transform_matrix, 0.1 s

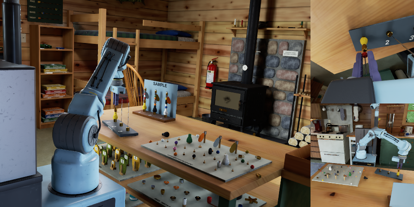R 524 441 114, -1 -1 -100, -27 -96 1, 12. Base. Camera -427 -871 432, 67 72 -19, 74 -67 6
matrix: 0.964 -0.265 -0.006 0.524 -0.265 -0.964 -0.006 0.441 -0.004 0.007 -1.000 0.114; gripper: 0.012
base: 0.000 0.000 0.000

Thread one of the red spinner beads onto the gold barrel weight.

matrix: 0.964 -0.266 -0.005 0.523 -0.266 -0.964 -0.006 0.441 -0.003 0.007 -1.000 0.107; gripper: 0.009
